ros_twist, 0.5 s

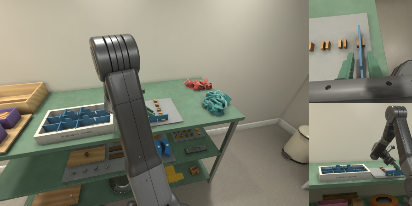R 548 51 77, 19 -71 -68, -96 -26 0, 24. Base. Camera -80 5 595, 82 4 -58, 5 -100 0

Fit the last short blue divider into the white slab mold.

twist: {linear: {x: 0.002, y: -0.003, z: -0.003}, angular: {x: 0.00, y: 0.00, z: 0.00}}
gripper: {position: 0.000}
cmd_vel: {linear: {x: 0.000, y: 0.000}, angular: {z: 0.000}}
